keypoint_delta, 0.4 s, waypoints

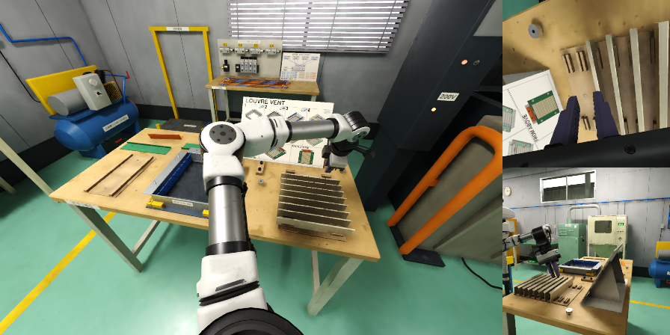R 293 430 533, 7 93 37, -18 38 -91, 19. Base. Head 0 39. Camera 551, 0 63 78, 100 0 0

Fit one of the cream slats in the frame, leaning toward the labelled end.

R517530494501502497501501496 B500500500 E498500
